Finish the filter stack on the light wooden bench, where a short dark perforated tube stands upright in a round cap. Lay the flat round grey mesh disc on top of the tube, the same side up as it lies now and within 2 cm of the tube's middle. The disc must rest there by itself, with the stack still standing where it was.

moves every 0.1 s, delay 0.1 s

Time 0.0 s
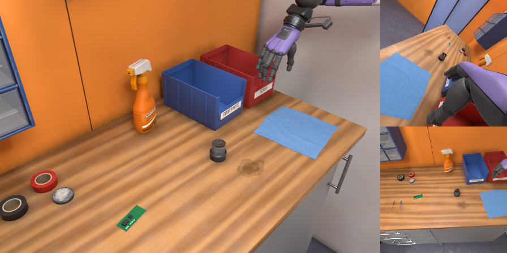C536 R571617485500600500427500432093t515490622i521603619m504605623r487605619l472601598e652555478

hold
Rt507504501i500503499m500501500
Rt534523501i501509496m500510498r500504498
Rt556553489i503523487m500522492r498514493l497504497
Rt551578469i505529479m500531485r497523486l494509493
Rt516587455i504526478m501530482r496529478l491515487
Rt488565462m501520486r497520483l492515485
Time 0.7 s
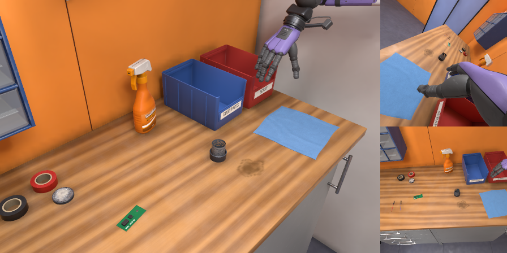C536 R571617485499600500427500432064t578552605i525630603m504632613r485623610l467608594e652555478

Rt478536479i501506493m500512489
Rt484513494m500506493r499505494
Rt492505498i501501498m500503496
R493498494500502501500t495502500i500500499m500503496l499500500
R481495485499506503500m500501499
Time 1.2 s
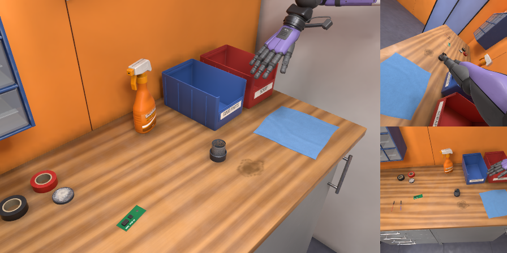C536 R571617485499600500427500432026t557603574i527640592m504649598r483641593l461621581e652556478

R469492475498510505500
R461490470497513507500
R458490467497514508500
R457489466498514508500i500500501m500501499
R457489466498514508500
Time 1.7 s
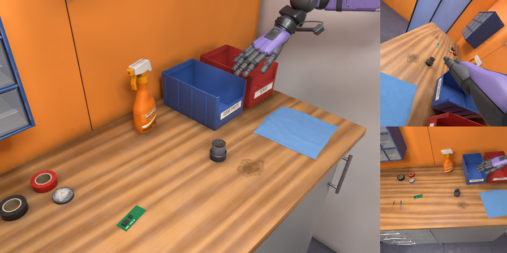C536 R553613471489599497415490448026t555604575i527640592m504650597r483641593l460620581e651558468

R456489466498514508500i500501500
R457489466498515508500
R456489466498515508500
R457489466498514509500
R456489466498514509500i500500499
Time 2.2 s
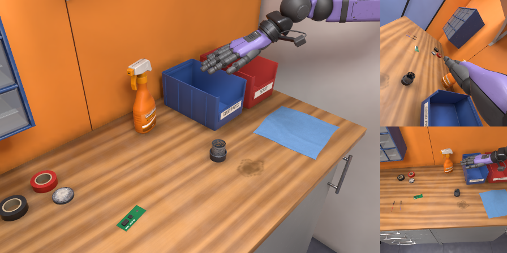C536 R530607454476597498407477471027t555604575i527641592m504651596r483641593l460620581e647558457

R456489465498514508500
R456489465498515508500
R456489466498515508500
R457490466498514508500
R461490469498512507500
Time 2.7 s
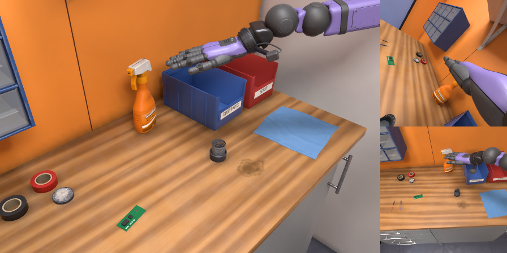C536 R507602437463593501407463496027t555604575i527641591m504651596r483641593l460620581e631549444

R469492475499510506500
R481495485499507504500
R491497493500503502500
hold
hold
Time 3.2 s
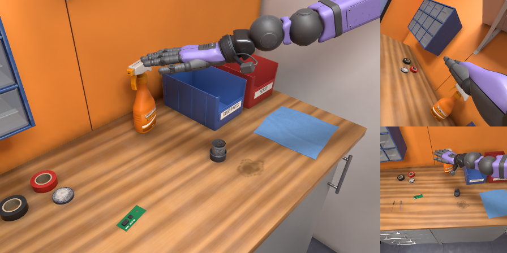C536 R495599428457590504410457509027t555604575i527641591m504651596r483641593l460620581e621540436

hold
B500497502
B500490508
B501479517
B501468526
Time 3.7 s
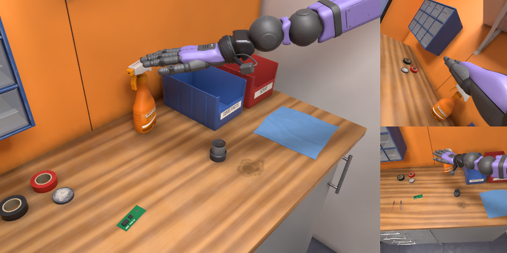C536 R494599427457590504410457507027t555604575i527641591m504651596r483641593l460620581e619540438

B501457534
B500448541
B498441547
B496436551
B494432554
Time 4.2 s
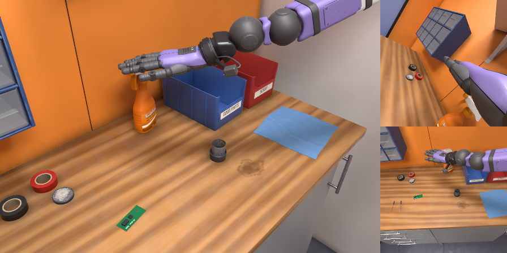C536 R482599419457590498410457495027t555604575i527641591m504651596r483641593l460620581e602540447

B490430556
B487430556
B486432555
B484436552
B482442548
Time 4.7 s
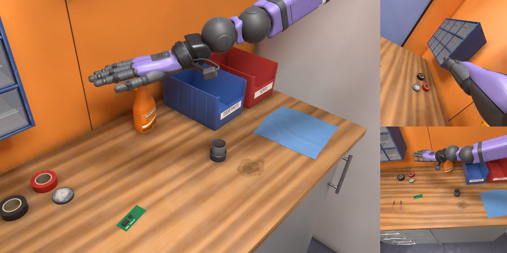C536 R469598408458590489413456477027t555604575i527641591m504651596r483641593l460620581e583540461

B482450543
B484458536
B487467529
B492481520
B497494512
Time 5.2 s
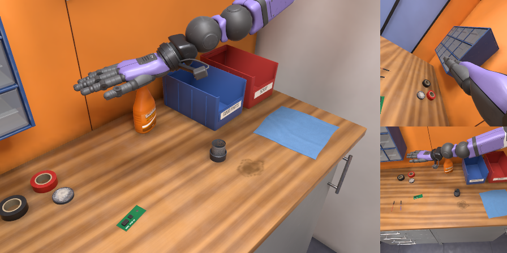C536 R465599403460590484417457466027t555604575i527641591m504651596r483641593l460620581e572540470

hold
hold
hold
hold
hold
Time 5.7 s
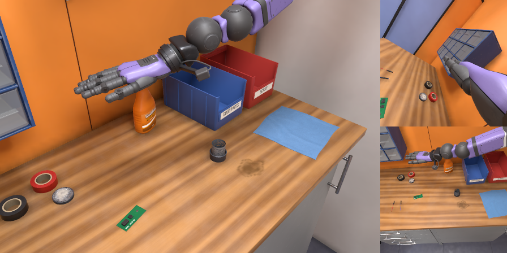C536 R467599401460590483417457465027t555604575i527641591m504651596r483641593l460620581e573540469

hold
hold
hold
Re502506501
R500499500
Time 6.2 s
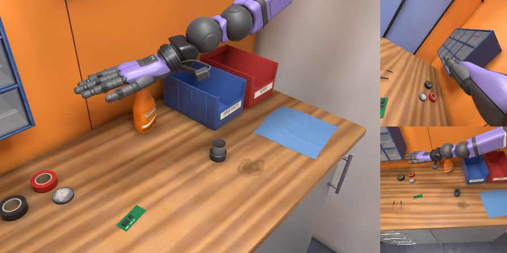C536 R466599402460590483417457465027t555604575i527641591m504651596r483641593l460620581e573540469

Re503511502
Re503512502
Re503514502
Re503513502
Re502514502
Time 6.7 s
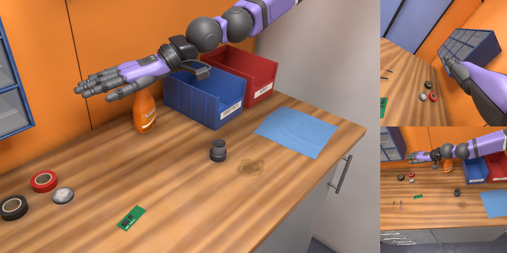C536 R466598402460590483417457465027t555604575i527641591m504651596r483641593l460620581e574546470

Re503516502
Re502517502
Re502517501
Re502518501
Re502519501
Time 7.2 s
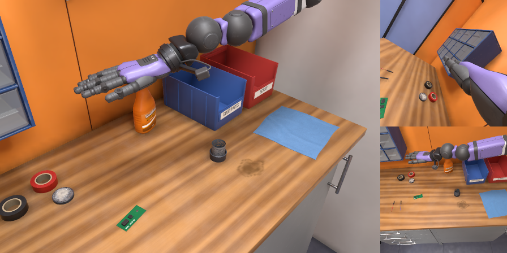C536 R466598402460590483417457465027t555604575i527641591m504651596r483641593l460620581e576555471

Re501519501
Re501520500
Re501520500
Re500520499
Re500519499
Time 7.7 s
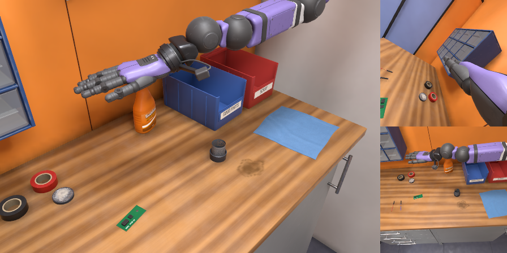C536 R467598402460590483417457464027t555604575i527641591m504651596r483641593l460620581e576565471

Re499519499
Re499519498
R499499499e498519498
Re498519497
Re498519497
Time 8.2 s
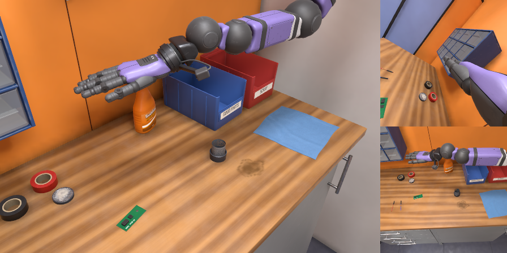C536 R466598401460590483417456464027t555604575i527641591m504651596r483641593l460620581e576575470

Re498519497
Re498519497
Re497518497
Re497517496
R500500500e497517496
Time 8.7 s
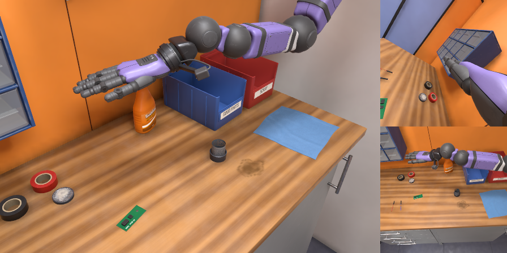C536 R466598402460590483417456465027t555604575i527641591m504651596r483641593l460620581e574584469

Re497517496
Re496516495
Re496515495
Re496515495
Re496514495
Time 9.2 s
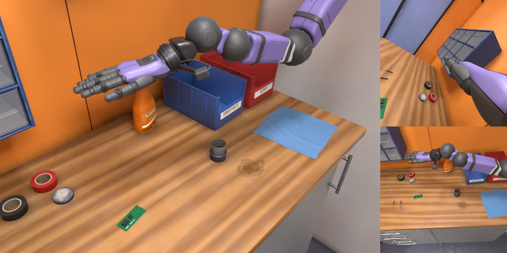C536 R466598402460590483417456465027t555604575i527641591m504651596r483641593l460620581e572593467

Re496514495
Re496513494
Re495513494
Re495513494
Re495513493
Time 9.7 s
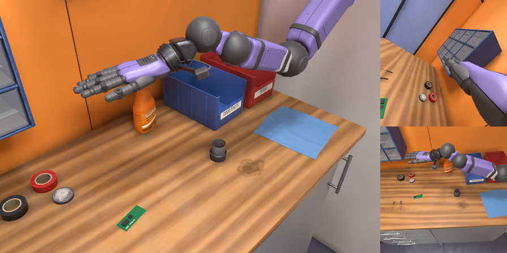C536 R466598402460590483417456464027t555604575i527641591m504651596r483641593l460620581e570600464

R500500500e495512493
Re495511493
Re495510493
Re495510493
Re495509493
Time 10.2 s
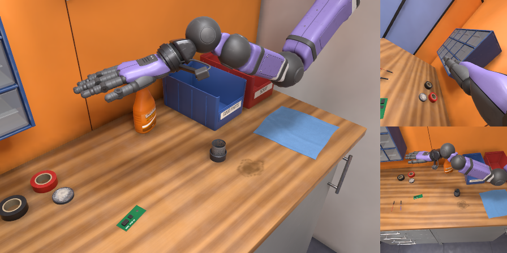C536 R466598402460590483417456465027t555604575i527641591m504651596r483641593l460620581e567606460

Re495508493
R500500499e495508493
Re495508493
Re495507493
Re496505494
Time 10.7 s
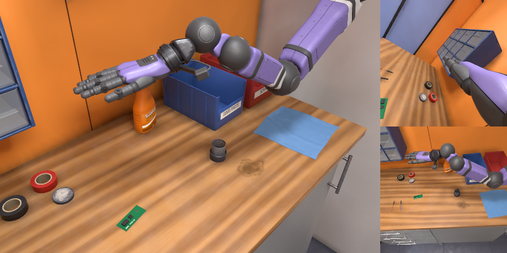C536 R467598401460590483417456465027t555604575i527641591m504651596r483641593l460620581e565610457

Re496504495
R500501500e497504496
Re497504496
Re497503497
Re498502497
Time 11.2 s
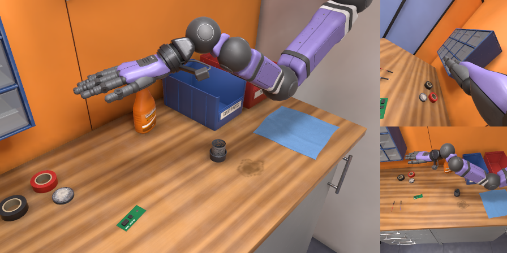C536 R467598401460590483417456465027t555604575i527641591m504651596r483641593l460620581e564612454

Re498502498
hold
Re499502499
hold
Re499502499
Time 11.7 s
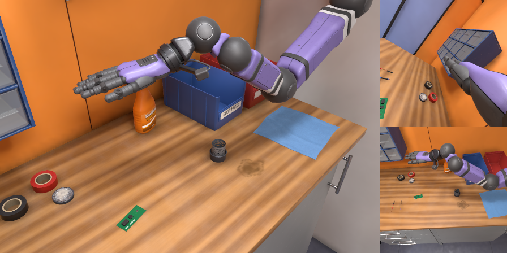C536 R467598402460590483417456465027t555604575i527641591m504651596r483641593l460620581e563612453

hold
hold
hold
hold
R496514500500500498500
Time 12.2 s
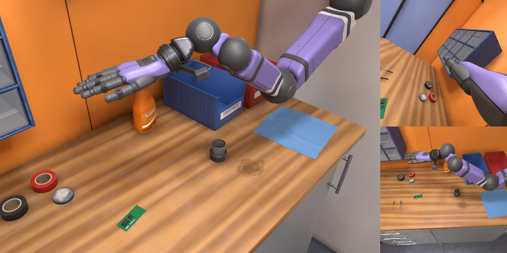C536 R467598401460590483417456464027t555604575i527641591m504651596r483641593l460620581e563612453

R493528500501501497500
R490540500502502496500
R490543498502502495500
R489546498502501495500
R489547500502501495500
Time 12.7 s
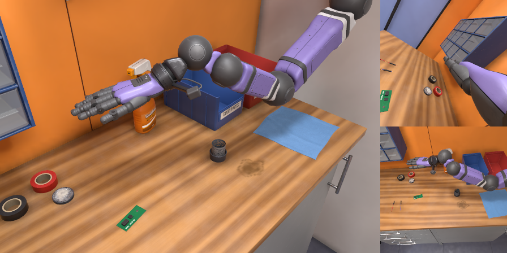C536 R463615401466593486414463465027t555604575i527641591m504651596r483641593l460620581e563617457

R489547500502502495500
R489546499501502495500
R489546498501501495500
R490545500502501495500
R491537499502501496500
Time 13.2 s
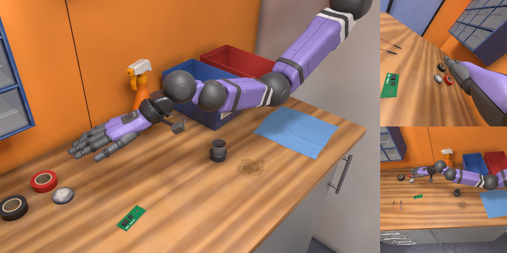C536 R457639401474596490410473466027t555604575i527641591m504651596r483641593l460620581e561619460

R494527498501501497500
R497515500
hold
hold
hold
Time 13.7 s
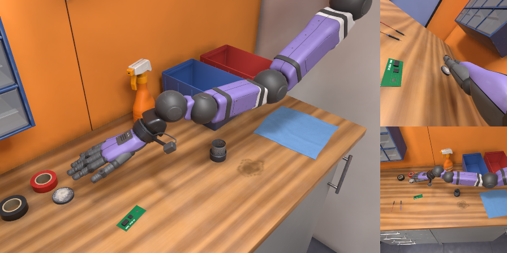C536 R455649401478597492409476467027t555604575i527641591m504651596r483641593l460620581e560617461

R495511494
R491523489500500501500
R491529488
R494528491499501501500
R497523495
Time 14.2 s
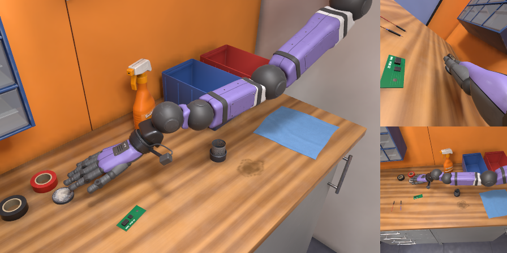C536 R452658397477597492409476467027t555604575i527641591m504651596r483641593l460620581e557610458

R501516497
R511508500500503499500
R523502501501507498500
R533500500501510496500m500499500r500499501
R535499500501511495500
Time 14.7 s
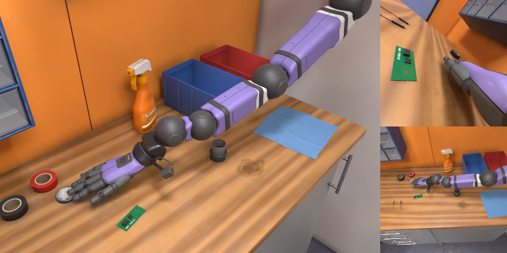C536 R457662396477597493406476474028t555604575i527641591m504652594r482642592l460620581e562616456

R534498501501511495500r500499502
R534498501501511495500r500500501
R534498500501511495500m500498502
R533498499501511495500
R532498500501511495500m499497503r500501499
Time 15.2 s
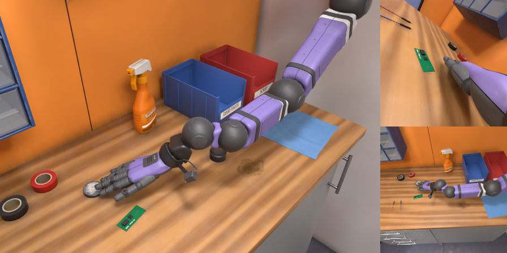C536 R474661396483599497402483492028t555604575i527641591m505653593r482642593l460620581e572619450

R531497500501510495500m499495505
R529498500501509496500m499495506
R524496500501508496500m500493507
R514486501m500493508
R502474502501500498500
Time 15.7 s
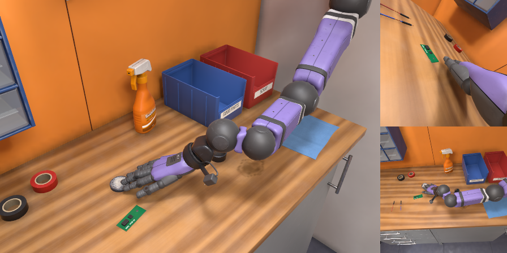C536 R488659396489599500401489508026t555604575i527641591m504649596r482642592l460620581e577616443

R486470507501493499500m500498503
R474471512500488500500m500502499
R466476516500484501500m500503497
R465479516500483501500m500504496
R470483514500486501500
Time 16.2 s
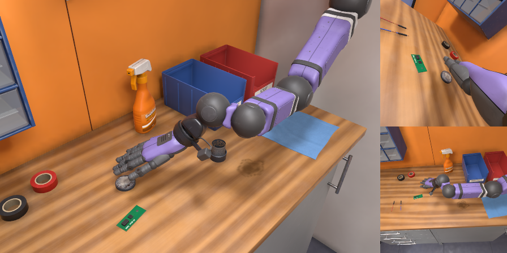C536 R478645401489599499401489491025t555604575i527641591m504647600r482642592l460620581e569615449

R476486511499489501500m500502498
R487493506
R495497502500498500500
hold
hold
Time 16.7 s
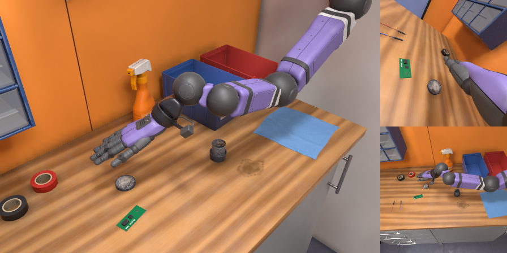C536 R469640405489599498403488478026t555604575i527641591m504650597r482642592l460620581e564615453

hold
hold
Rt504498501i500499502m500499501
Rt519481511i496491510m499482516r500495506l500499501
Rt521453529i492478520m499436526r502459525l502483514
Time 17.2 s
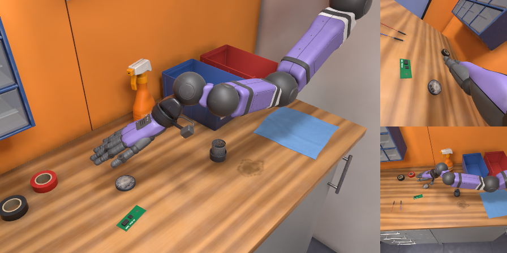C536 R469640405488599498403488478027t557603576i526640592m504649598r482642592l460620581e564615453

Rt500426542i491468523m500406506r506412515l510446520
Rt458413538i493472517m502412478r508403485l518423500
Rt446430521r507431462l518433477
Rt455461506l518466470
Rt479480497m501494492l510493484
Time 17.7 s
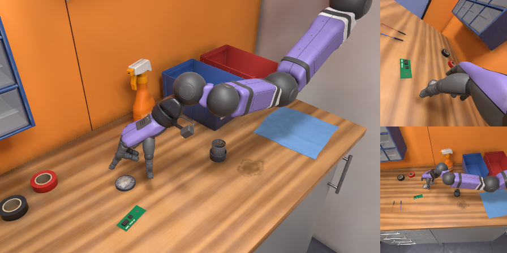C536 R469640405488599498403488478056t531502625i516605618m505541596r491535587l477537583e564615453

Rt491491497m501496492r500499495l501498494
R500501500500499499500t495503497i500492502r500499498l502499497
R499502500500499498500t496510499i499489503
R498503500500499498500t498510499
R497502499501499498500t500509498i500493501r500500499
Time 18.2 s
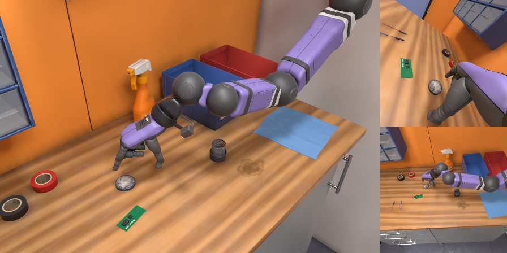C536 R469641405490599497403490477052t515499622i515595621m506537587r491531579l481533571e564615454

R497503499501499497500t500510491i500491494
R497502499500499497500t500511487i500493493
R498503499500498497500t500506491i500495492
R498503499501498497500t500503494i500496493
R498503499t500502499i500497500
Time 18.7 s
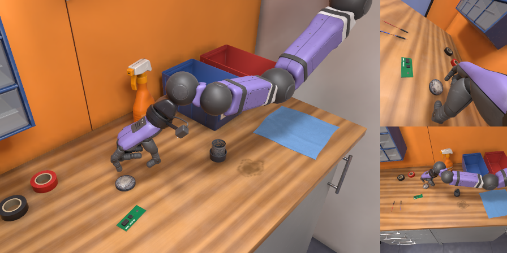C536 R468642404495600498404495474033t515513610i515585614m506537587r491531578l482533571e561612454

R498502499501499498500t500510497i501490499m500499497r500499497l501499497
R499504499501499497500t500502499i500498500m500499500r500500499l501500500
R497502499500499497500t501506498i501493497m500499498r500499497l501500498
R497502499500499497500t500495500i500504496m500501501r500500501l500501502
R498502500501498497500m500501501
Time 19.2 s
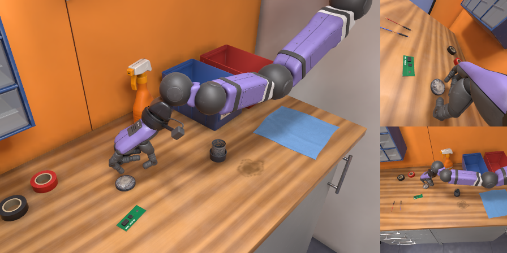C536 R467644404500600500404500472022t516519608i516577611m506536585r492531576l482532569e559609455

R498502499
hold
R500501500l501500500
hold
hold
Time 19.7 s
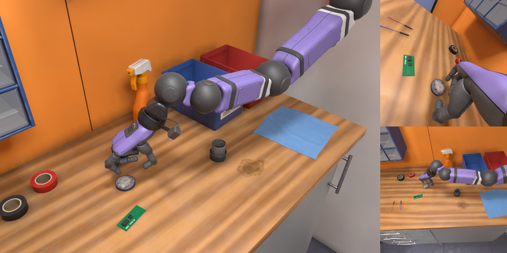C536 R467644404502600501404502471030t515514608i516581609m506537587r492531578l482532571e558608455

R493508497
R487516495
R487519496
R493517498
R498515499
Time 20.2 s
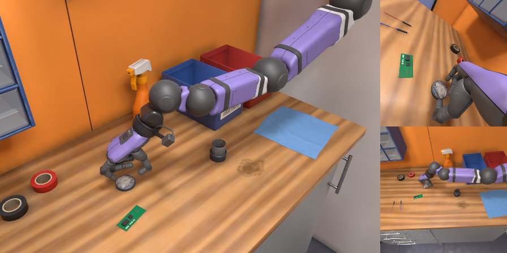C536 R462650402502600501404502471030t515514608i516581609m506537587r492531578l482532570e556605456

R500512500
R499507500
hold
hold
hold
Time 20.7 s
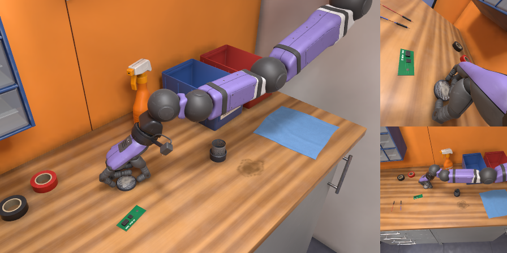C536 R462654402502600500404502471030t515514608i516581608m506537587r492531578l482532570e556606457

R501500500t501505498i501496497
R501499500
Ri501496498
Rt500501500i500499501
Rt500503500i500497500m500499497r500500497l501500498
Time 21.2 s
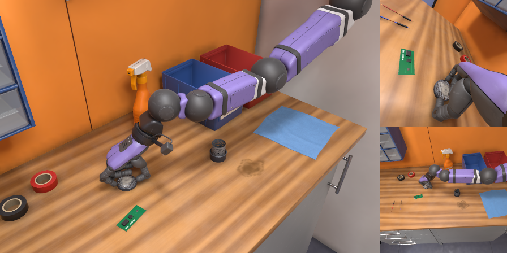C536 R462654402502600500404502471025t516517607i516579606m506537587r492531578l482532570e556606456

Rt500506499i500493499m500498496r500499496l501499496
R500500500m500498496r500499496l502499496
Rt500507499i501494498m500498496r500499496l502499496
Rt501507498i501495498m500498496r500499496l502500496
Rt501508497i501494497m500499496r500499496l501499496
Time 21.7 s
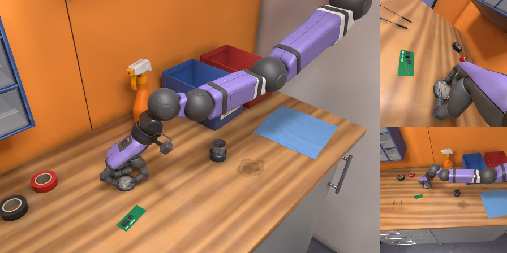C536 R462654402502600500404502471020t516519607i517575606m506534581r492530574l483531565e556606456

Rt501508497m500499496r500499496l501499496
Ri501493498m500499496r500499496l500499496
Rm500499496r500499496
R500498500m500499496r500499496l500500498
R500494500m501499496r500500496l501501498e499493500
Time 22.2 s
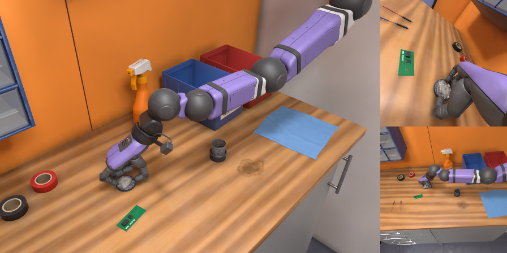C536 R462654402502600500404502471019t517520606i517576605m506532575r492528568l483530559e556606456

R500488500e500487500
R499482500m500500497r500500497l500501499e500481500
R500479500e500479500
R500475500e500477500
R500472500t499507498m500501499r499501498e500476499
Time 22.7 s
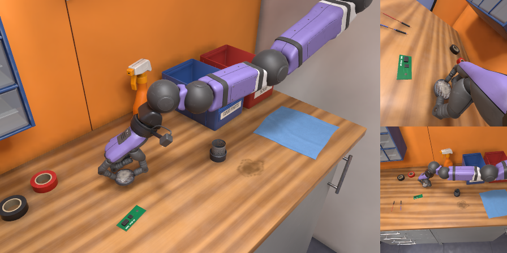C536 R462646402502600501404502471019t517520606i516576605m507532571r492528565l483531557e556597456

R500473500e500476499
R500476500e500477500
R500479500e500477500
R500477500e500477500
R500477500e500477500
